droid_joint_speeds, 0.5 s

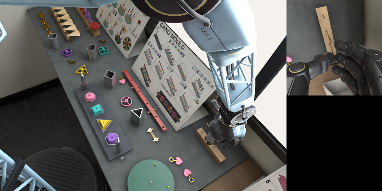R joints 84 78 11 77 -24 16 1, 252 -764 118, 9 -17 -98, 48 -86 19, 0, tips 0 -11 175, 30 9 177, 0 11 179, -30 6 177. Torso joints 875. Camera -172 -514 905, 57 9 -82, 23 -97 6

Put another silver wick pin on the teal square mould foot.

[0.00, -0.04, 0.00, 0.03, 0.01, 0.00, 0.00, 1.00, 0.000, 0.000, 0.000, 0.000, 0.000, 0.000, 0.000, 0.000, 0.000, 0.000, 0.000, 0.000, 0.000]
